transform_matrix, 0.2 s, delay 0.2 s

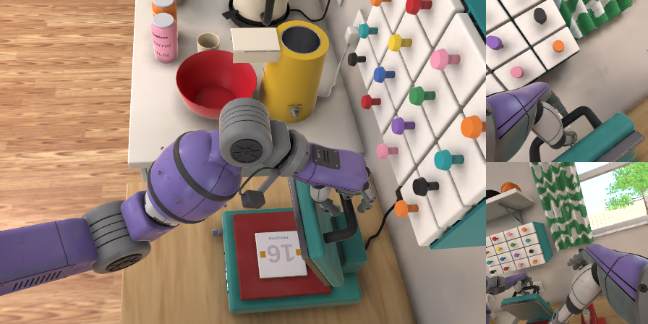R 436 35 377, 41 74 -53, 90 -27 33, 96, tips 15 -12 123, 21 106 124, 4 106 125, -13 107 122. L 669 298 250, 38 -12 -92, -91 12 -39, 14, tips 15 -27 124, 15 -67 125, 7 -43 75, -10 -40 66. Camera 432 19 838, 12 53 -84, 99 -10 8
right matrix: -0.103 0.905 0.413 0.436 0.613 -0.270 0.743 0.035 0.783 0.330 -0.527 0.377; gripper: 0.096; thumb: 0.015 -0.012 0.123; index: 0.021 0.106 0.124; middle: 0.004 0.106 0.125; ring: -0.013 0.107 0.122
left matrix: -0.159 -0.913 0.376 0.669 -0.985 0.121 -0.121 0.298 0.065 -0.389 -0.919 0.250; gripper: 0.014; thumb: 0.015 -0.027 0.124; index: 0.015 -0.067 0.125; middle: 0.007 -0.043 0.075; ring: -0.010 -0.040 0.066

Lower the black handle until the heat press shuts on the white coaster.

right matrix: -0.102 0.905 0.414 0.436 0.614 -0.270 0.742 0.035 0.783 0.330 -0.528 0.377
left matrix: -0.159 -0.913 0.376 0.670 -0.985 0.121 -0.121 0.298 0.065 -0.389 -0.919 0.250; gripper: 0.004; thumb: 0.015 -0.034 0.124; index: 0.015 -0.061 0.125; middle: 0.007 -0.043 0.074
